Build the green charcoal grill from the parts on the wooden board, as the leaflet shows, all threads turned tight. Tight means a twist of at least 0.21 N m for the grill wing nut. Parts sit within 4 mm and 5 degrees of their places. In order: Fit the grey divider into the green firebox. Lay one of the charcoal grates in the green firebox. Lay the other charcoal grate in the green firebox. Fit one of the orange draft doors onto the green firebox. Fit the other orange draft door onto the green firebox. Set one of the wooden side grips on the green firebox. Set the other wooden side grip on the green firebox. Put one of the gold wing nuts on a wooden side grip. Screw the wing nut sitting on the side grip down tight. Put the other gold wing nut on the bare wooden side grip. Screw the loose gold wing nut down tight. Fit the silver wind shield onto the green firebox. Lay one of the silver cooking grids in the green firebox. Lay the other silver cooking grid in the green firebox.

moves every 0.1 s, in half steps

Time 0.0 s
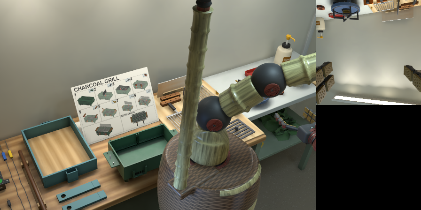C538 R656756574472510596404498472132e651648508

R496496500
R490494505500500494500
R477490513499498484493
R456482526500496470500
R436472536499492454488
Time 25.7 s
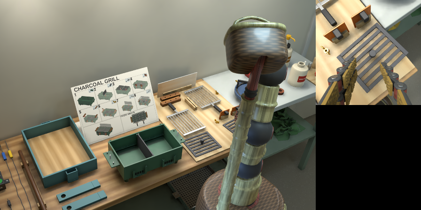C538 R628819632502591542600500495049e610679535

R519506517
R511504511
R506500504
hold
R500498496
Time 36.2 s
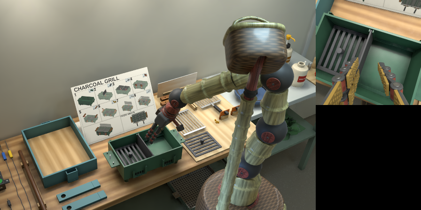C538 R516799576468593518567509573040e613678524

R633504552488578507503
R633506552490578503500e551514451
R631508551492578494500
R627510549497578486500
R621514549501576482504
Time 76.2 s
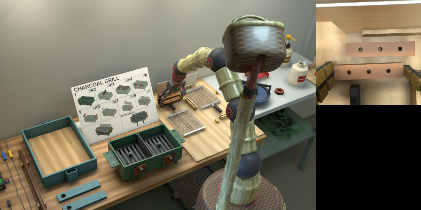C538 R536837687488597520585500552125e579708595

R502496498500500500460
R500496498500500500490
R500496498500500500490
R500496498502500500490
hold
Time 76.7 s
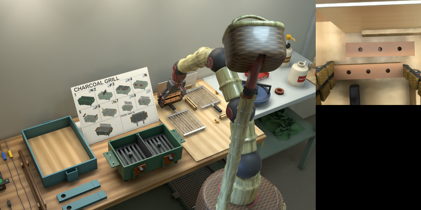C538 R536836687488597521585500552123e579708595

hold
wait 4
R500480498
R500458498
R500424496500498500500
R501406484500494500500
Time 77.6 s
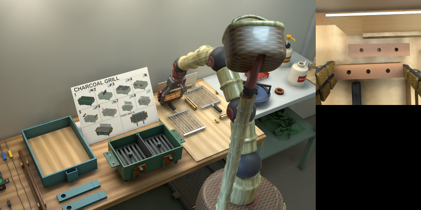C538 R536830687488597521585500552123e580705592

R503408450502478498500
R505424410506460494500
R507446382516446493500
R509458372524440493500
R509468368527440491500
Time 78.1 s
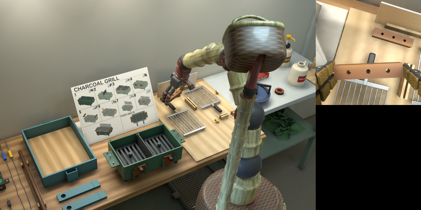C538 R537813666483595527562489578123e588689569

R509468370527442489500
R507470370517440487500
R507472370507440484500
R509470374493440484500
R509472376481440485500
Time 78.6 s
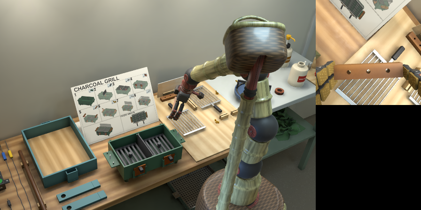C538 R540806633478593529513473595123e599681541

R509472378473440486500
R507474382468440490500
R506480390470444494500
R507488402474450499500
R506502422480462501500
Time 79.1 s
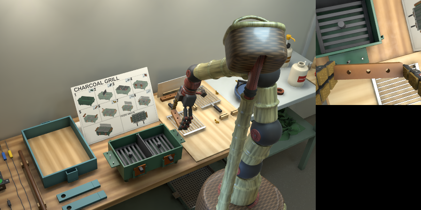C538 R541801605479598498464494593123e605679532

R505510442486472501500
R504518466492482502500
R503520482
R502516494
R502508498
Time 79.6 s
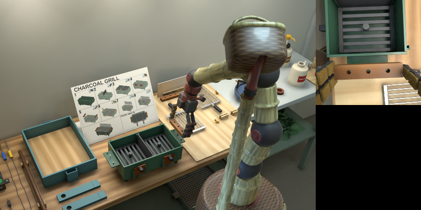C538 R542806597480597489451500587123e604680533

hold
hold
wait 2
R502498500
R504498502
hold
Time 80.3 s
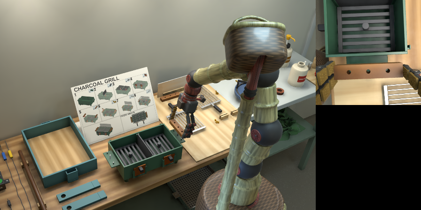C538 R542807597480597489451500587123e604680533

hold
hold
R502504496
R502510492
R502512494
R502510498
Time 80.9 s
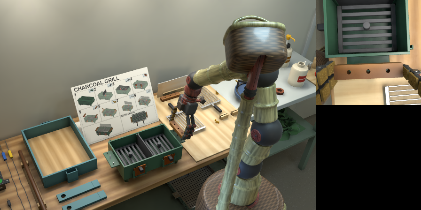C538 R542808596480597489451500587123e603680534

R502508498
R504508498
hold
Re494496508
hold
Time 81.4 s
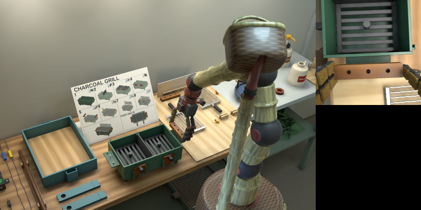C538 R542810596480597489451500587123e603680535

R502498500
hold
hold
hold
R502508498
R502520498
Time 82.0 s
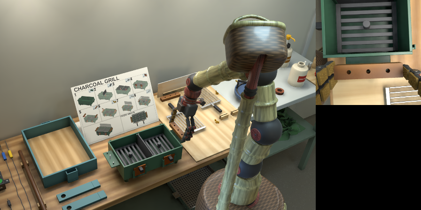C538 R542811596480597489451500587123e602680536

R502524498
R500516498502500500510
R502508498
hold
hold
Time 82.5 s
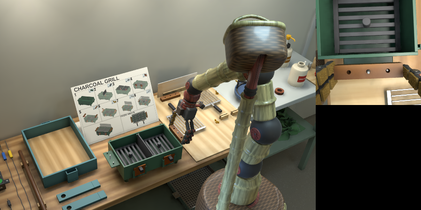C538 R542815596480597489451499587123e601680537

R502498500
hold
hold
hold
R502480500
